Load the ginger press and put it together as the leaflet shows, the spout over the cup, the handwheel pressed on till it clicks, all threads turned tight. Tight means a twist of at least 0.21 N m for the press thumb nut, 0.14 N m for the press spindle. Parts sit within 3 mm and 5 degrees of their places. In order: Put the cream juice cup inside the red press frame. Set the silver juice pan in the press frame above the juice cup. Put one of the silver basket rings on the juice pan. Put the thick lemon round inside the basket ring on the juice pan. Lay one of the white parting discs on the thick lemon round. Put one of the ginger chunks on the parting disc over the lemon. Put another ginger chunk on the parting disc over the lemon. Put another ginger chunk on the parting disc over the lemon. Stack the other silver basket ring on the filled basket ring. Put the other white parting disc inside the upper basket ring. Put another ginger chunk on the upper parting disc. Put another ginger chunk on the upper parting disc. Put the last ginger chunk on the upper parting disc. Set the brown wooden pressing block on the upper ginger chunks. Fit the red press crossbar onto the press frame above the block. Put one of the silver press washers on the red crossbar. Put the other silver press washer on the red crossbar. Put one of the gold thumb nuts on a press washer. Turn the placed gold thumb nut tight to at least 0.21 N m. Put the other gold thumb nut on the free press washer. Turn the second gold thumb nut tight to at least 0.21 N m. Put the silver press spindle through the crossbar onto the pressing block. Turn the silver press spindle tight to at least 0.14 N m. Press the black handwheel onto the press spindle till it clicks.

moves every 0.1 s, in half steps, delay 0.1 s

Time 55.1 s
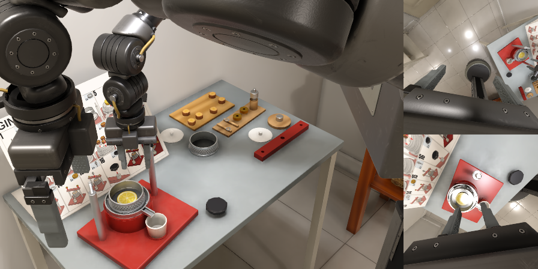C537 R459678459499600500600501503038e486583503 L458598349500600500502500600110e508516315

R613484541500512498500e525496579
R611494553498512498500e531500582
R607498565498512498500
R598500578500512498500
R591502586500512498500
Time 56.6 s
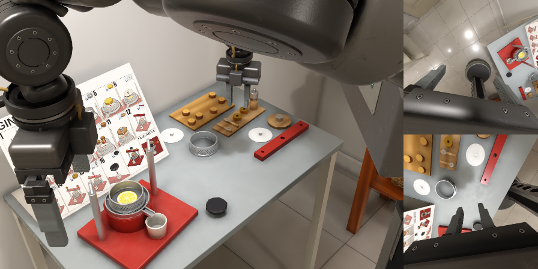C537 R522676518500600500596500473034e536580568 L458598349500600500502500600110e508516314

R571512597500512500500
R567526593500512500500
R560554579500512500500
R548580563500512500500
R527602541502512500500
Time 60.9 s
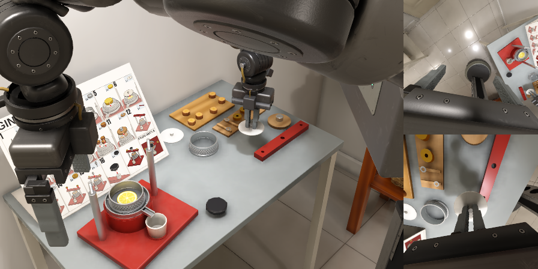C537 R530701522500600500594500465011e543591569 L458598349500600500502500600110e508516315

R449488394500488500500
R451488396500490500500
R451486396500490500500
R448486398502488500500e399508400
R448486398502488500500e408504395
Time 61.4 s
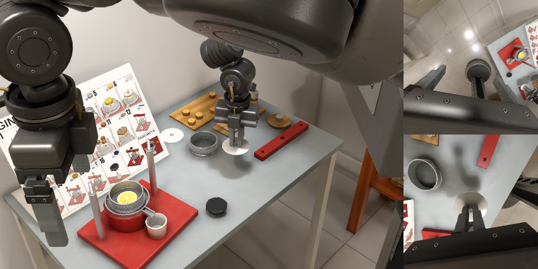C537 R517698496500600500597500474011e517597551 L458598349500600500502500600110e508516315

R449486396500488500500e418500395
R451488396500488498500
R446488400500488500500
R441486403500490500500
R430488413500490500500
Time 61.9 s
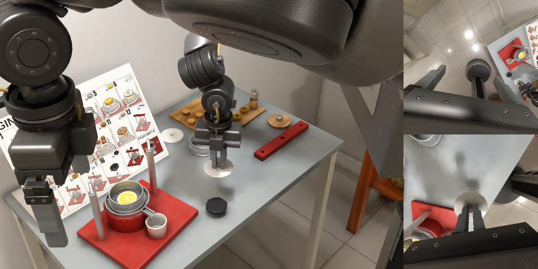C537 R504695471500600500599500484011e498598525 L457598349500600500502500600110e508516315

R417488425500490500500
R406492443500488502500e474478439
R397494462500488502500e478476448
R387496483500488502500e484476463
R387496497498490500500e487482467
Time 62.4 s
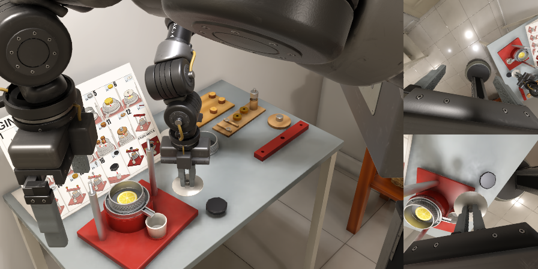C537 R483692455500600501600500494011e490594507 L458598349500600500502500600110e508516315

R383498507500490502500
R387500507500490502500
R399506509500490502500
R415510508500492502500
R440514504
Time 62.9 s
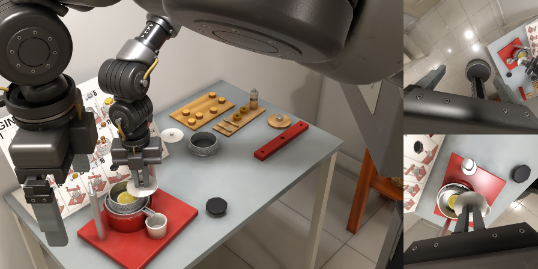C537 R456692455501600500600499503011e487591497 L458598349500600500502500600110e508516314

R467516503
R487514502
hold
R500500500500498500500
hold
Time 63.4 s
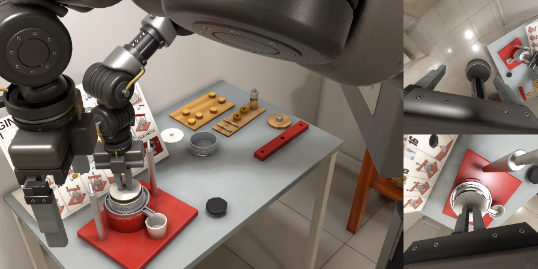C537 R448695456500600500600500505011e487593490 L458598349500600500502500600110e508516314

hold
R500500500
hold
R500502500
R500506498
R500510498
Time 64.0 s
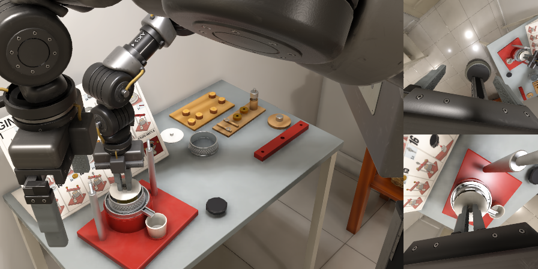C537 R448695456500600500600500505011e487593490 L458598349500600500502500600110e508516314

R500510498
R500510498
R502510500
R502512500
R502512502
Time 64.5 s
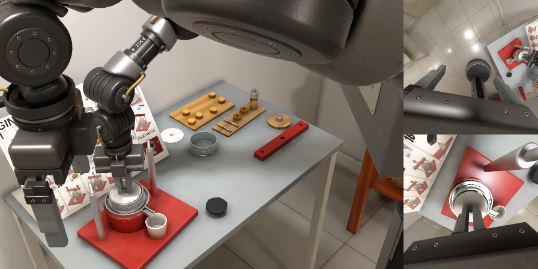C537 R448698455500600500600500505011e487595488 L458598349500600500502500600110e508516314

R500512500
R500510500
R500510500
R500510500
R500510500
